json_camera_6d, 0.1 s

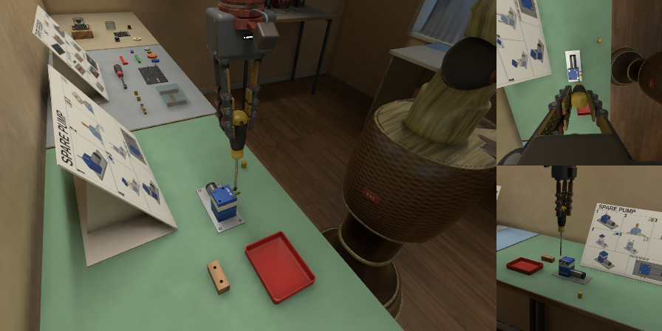R -19 -82 482, -5 75 65, 90 -26 36, 31. Camera 533, 6 -75 -66
{"arm": {"position": [-0.019, -0.082, 0.482], "rotation": [-0.442, -0.605, 0.662, 0.895, -0.256, 0.365], "gripper": 0.031}}

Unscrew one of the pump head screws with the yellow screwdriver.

{"arm": {"position": [-0.019, -0.081, 0.482], "rotation": [-0.443, -0.604, 0.663, 0.895, -0.255, 0.365], "gripper": 0.000}}
